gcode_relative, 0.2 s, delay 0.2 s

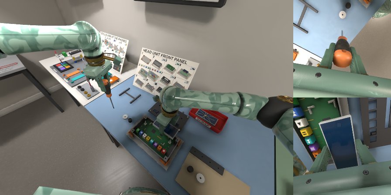R 409 -60 93, -1 -1 -100, 82 -57 0, 57. L 498 237 252, 0 0 -100, -98 21 0, 31. Base. Camera 140 8 573, 69 7 -72, 10 -100 0

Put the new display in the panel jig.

T1 G91 G1 X-1.1 Y6.0 Z-14.3 A0.0 B0.0 C0.0 S47.2
T2 G91 G1 X0.0 Y0.0 Z0.0 A0.0 B0.0 C0.0 S0.0
